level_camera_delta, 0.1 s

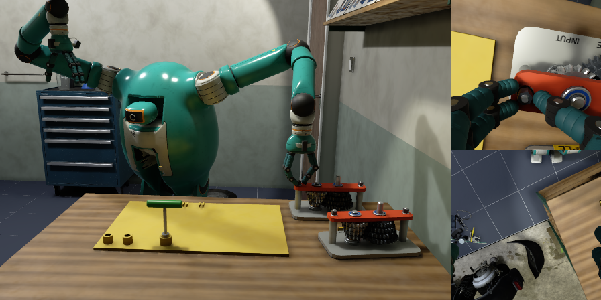R -562 105 1425, 0 100 0, 90 0 -44, 126, tips 0 -75 146, 12 74 147, -12 74 147. L 235 397 1205, 1 100 0, 100 -1 9, 13, tips 0 16 145, 12 -15 147, -12 -14 147. Base. Camera 507, 0 24 97, 100 -1 0

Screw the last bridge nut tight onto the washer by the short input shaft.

R500500500500500500500 L500500501500442500492t500496500i500505500m500505500 B500500500
